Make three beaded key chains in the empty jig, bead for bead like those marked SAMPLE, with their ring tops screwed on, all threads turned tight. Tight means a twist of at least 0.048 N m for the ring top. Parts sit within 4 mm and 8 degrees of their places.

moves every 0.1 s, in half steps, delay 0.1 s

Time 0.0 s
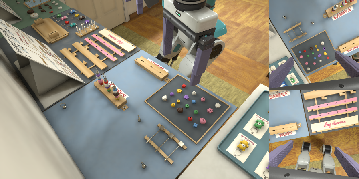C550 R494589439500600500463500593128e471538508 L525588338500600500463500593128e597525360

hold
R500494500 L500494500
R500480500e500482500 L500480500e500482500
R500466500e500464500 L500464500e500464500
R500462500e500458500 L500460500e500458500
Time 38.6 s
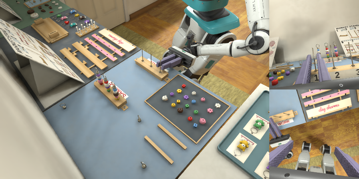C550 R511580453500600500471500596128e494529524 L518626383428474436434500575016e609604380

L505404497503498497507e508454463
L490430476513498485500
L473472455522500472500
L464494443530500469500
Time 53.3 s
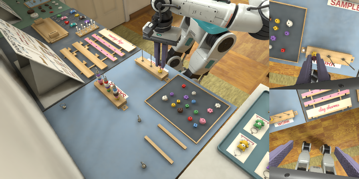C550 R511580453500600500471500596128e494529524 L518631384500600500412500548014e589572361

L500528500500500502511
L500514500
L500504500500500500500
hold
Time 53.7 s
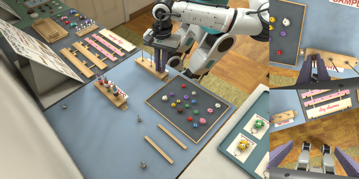C550 R511580453500600500471500596128e494529524 L518634384500600500412500548016e590573361

hold
hold
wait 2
L500476498
L501452494500498500500
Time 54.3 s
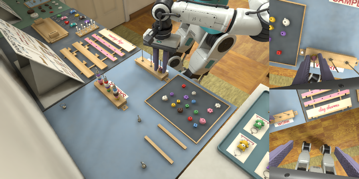C550 R511580453500600500471500596128e494529524 L518633384500600500412500548025e590572361

L508438473500486500500
L515438447500470500503
L522470417500448500500
L528508397500430498500
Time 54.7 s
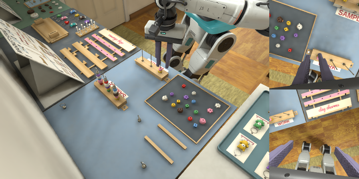C550 R511580453500600500471500596128e494529524 L521622373499600500404499527026e594567359

L531530386500424498500
L531536384500424500500
L529536387498428500500
L529534395498434500500
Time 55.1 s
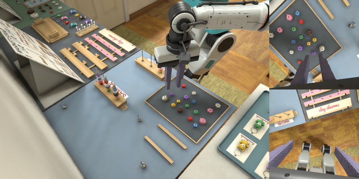C550 R511580453500600500471500596128e494529524 L527628350500600501403501476028e601565359

L522528419498448500500
L514518445498464500500
L506508474498482500500
L502504491
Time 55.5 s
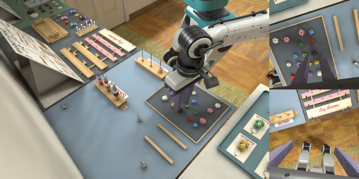C550 R511580453500600500471500596128e494529524 L531633335500600501417501444028e602565359

hold
L500500500
L500502500
L500514500
L500526500
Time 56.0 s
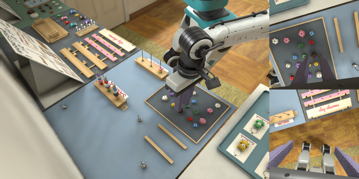C550 R511580453500600500471500596128e494529524 L531634334500600500417500444028e603565359

L498528502e500500500
L498524500
L500520500
L500518502
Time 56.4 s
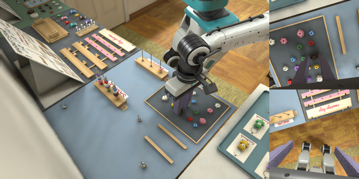C550 R511580453500600500471500596128e494529524 L531639334500600500417500444028e602565359

L500510500
L500504500
hold
L500500500500498500491
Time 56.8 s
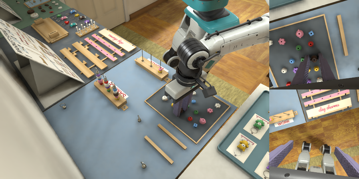C550 R511580453500600500471500596128e494529524 L531641334500600500417500444028e602566359

hold
hold
hold
hold
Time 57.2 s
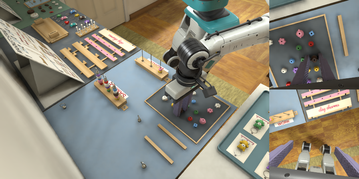C550 R511580453500600500471500596128e494529524 L532641334500600500418500443028e602566359

hold
hold
L500500500500500500495
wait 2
L497482507
L495464515500504500500
L491458531500524500500
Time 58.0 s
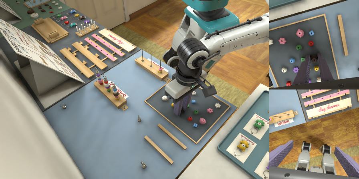C550 R511580453500600500471500596128e494529524 L531639335500600500418500443022e603565359

L485460549500544500500
L480462566500560500500
L477462577500570500500
L474464582502574500500
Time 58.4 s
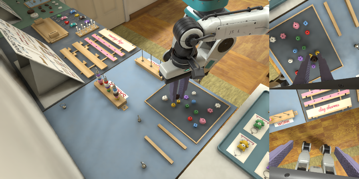C550 R511580453500600500471500596128e494529524 L528631345499600499404499470022e603564359

L473464586502574498500
L471464589502574500500
L473466586502572500500
L474468582502570500500
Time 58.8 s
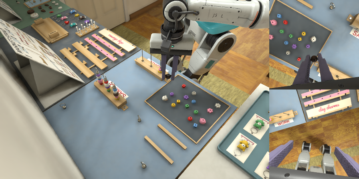C550 R511580453500600500471500596128e494529524 L521622366499600500406500534022e594566359

L476470575500564500500
L482476557500548500500
L488484538502532498500
L494494520502516498500e486496501
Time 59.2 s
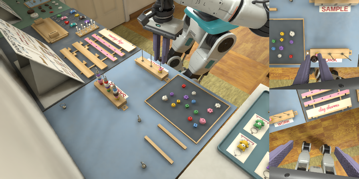C550 R511580453500600500471500596128e494529524 L517616380499600499426500568022e587568360

hold
hold
hold
L505508503
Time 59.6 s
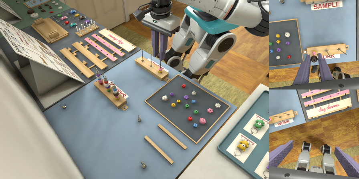C550 R511580453500600500471500596128e494529524 L516615383500600500432500573022e585568361

L510516506
L509518504
L505514503500500502500
L502512502
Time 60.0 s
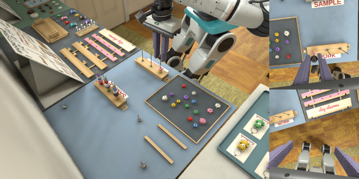C550 R511580453500600500471500596128e494529524 L518618384500600500431500573022e587568360

L502510500
hold
hold
hold
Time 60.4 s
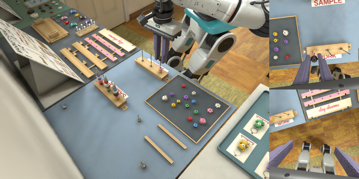C550 R511580453500600500471500596128e494529524 L518620384499600500431499573022e588568360

L500516500
L500532500
L500542500
L498542500
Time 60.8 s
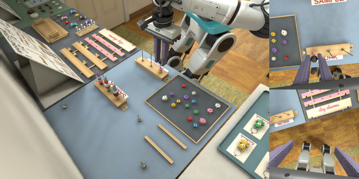C550 R511580453500600500471500596128e494529524 L518625384499600500431499573022e589569360

L500534500
L500522500500500500511
L500510500
hold
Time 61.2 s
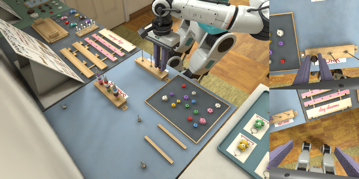C550 R511580453500600500471500596128e494529524 L518631384500600500431499573022e590572361

hold
hold
hold
hold
hold
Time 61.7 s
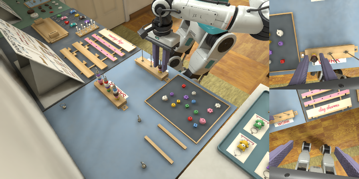C550 R511580453500600500471500596128e494529524 L518631384499600500431499573033e590572361

L500478500
L502450500
L508422492
L518410481
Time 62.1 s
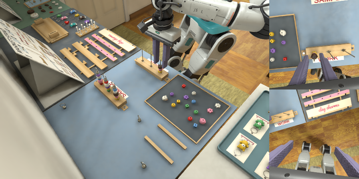C550 R511580453500600500471500596128e494529524 L519621383499600500431499573033e589569360

L544450457
L568508431500502498487
L579546422500504498500
L577558425
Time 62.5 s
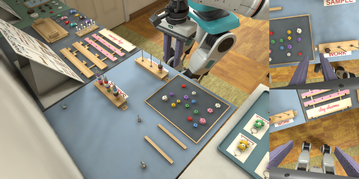C550 R511580453500600500471500596128e494529524 L532619370500600500432500574033e606560358

L574560428500502500500
L568558431500502500500
L553546447500502500500
L535528465
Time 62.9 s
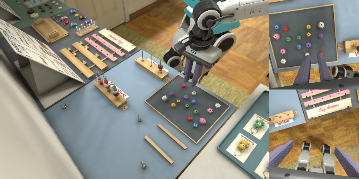C550 R511580453500600500471500596128e494529524 L545630357500600500433500575020e618550359

L517512484
L505504495
hold
hold
L500514502
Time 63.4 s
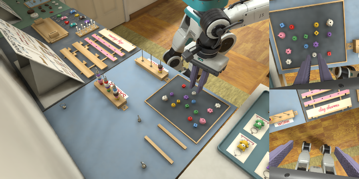C550 R511580453500600500471500596128e494529524 L548633353500600500434500575020e621546360

L500528502498502500500
L500530500
L500524500
L500520500
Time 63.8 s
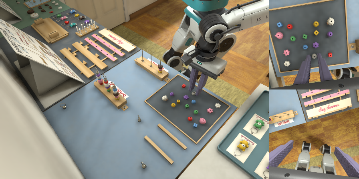C550 R511580453500600500471500596128e494529524 L548638354500600499434500575020e620548360

L500518500
L500512500
hold
hold
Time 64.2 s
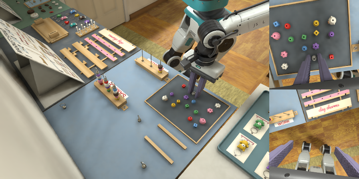C550 R511580453500600500471500596128e494529524 L548641354500600499434500575020e619549360

L500500500500500498489
hold
hold
hold
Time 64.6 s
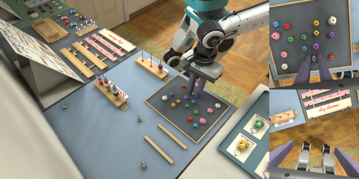C550 R511580453500600500471500596128e494529524 L548641354501600499434501575016e619550360

hold
hold
L500500500500500500495
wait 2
L493478506
L483456516
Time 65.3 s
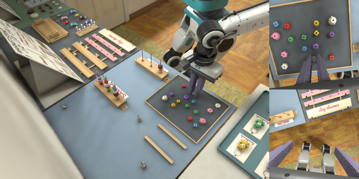C550 R511580453500600500471500596128e494529524 L548641354501600499434501575014e619550360

L459444538
L438442559
L424442571
L419446576e415560495
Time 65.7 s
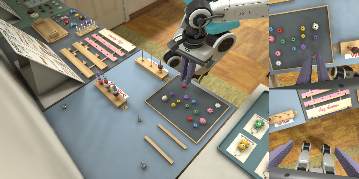C550 R511580453500600500471500596128e494529524 L538628364500600499434501575014e614554359

L419450576e402552502
L422452571e399542509
L441464557
L461476538
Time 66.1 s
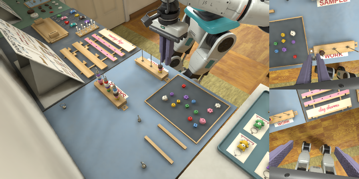C550 R511580453500600500471500596128e494529524 L521617380501600499434501575014e593566359

L482488519
hold
hold
hold
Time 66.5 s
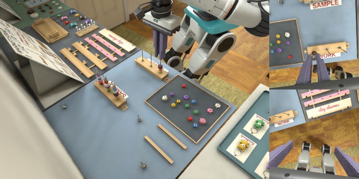C550 R511580453500600500471500596128e494529524 L517615383501600499434501575014e585568361

L502510502500500502500
L507518505
L505518505
L502514502
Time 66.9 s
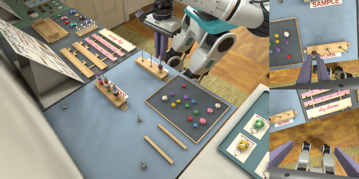C550 R511580453500600500471500596128e494529524 L518618384500600499434500575014e587568360

L500512500
L500510500
hold
hold
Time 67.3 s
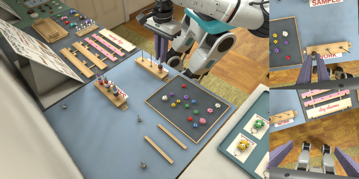C550 R511580453500600500471500596128e494529524 L518620384500600499434500575014e588569361

hold
L500518500
L500534500
L500534500
L500524500500500500511
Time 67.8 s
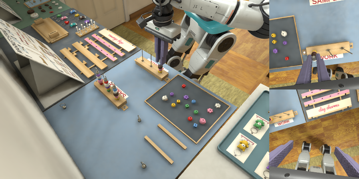C550 R511580453500600500471500596128e494529524 L518624384500600499434500575014e588570361

hold
L500502500
hold
hold
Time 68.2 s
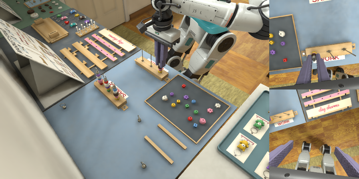C550 R511580453500600500471500596128e494529524 L518627384500600499434500575020e589571361

hold
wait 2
L500480500
L499456496
L504432483
